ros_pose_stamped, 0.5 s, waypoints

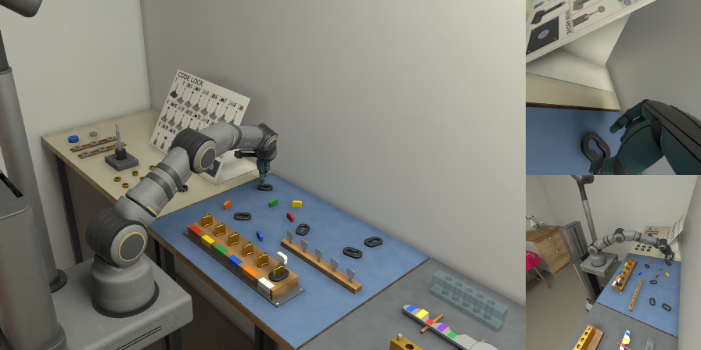R 651 206 40, 0 0 -100, 75 67 0, 27, tips 13 12 105, 13 67 105, 5 37 63. Base. Camera -308 -900 823, 58 67 -47, 76 -65 1
pose: {position: {x: 0.6510, y: 0.2055, z: 0.0402}, orientation: {x: -0.409, y: -0.912, z: 0.001, w: 0.002}}
gripper: {position: 0.0274}
thumb: {thumb_x: 0.0128, thumb_y: 0.0117, thumb_z: 0.1045}
index: {index_x: 0.0128, index_y: 0.0668, index_z: 0.1051}
middle: {middle_x: 0.0052, middle_y: 0.0368, middle_z: 0.0626}
base: {forward: 0.0000, left: 0.0000, turn_left: 0.000}

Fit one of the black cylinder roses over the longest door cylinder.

pose: {position: {x: 0.6555, y: 0.2078, z: 0.0378}, orientation: {x: -0.415, y: -0.910, z: -0.001, w: -0.001}}
gripper: {position: 0.0273}
thumb: {thumb_x: 0.0129, thumb_y: 0.0116, thumb_z: 0.1045}
index: {index_x: 0.0129, index_y: 0.0675, index_z: 0.1051}
middle: {middle_x: 0.0052, middle_y: 0.0370, middle_z: 0.0620}
base: {forward: 0.0001, left: 0.0002, turn_left: 0.000}
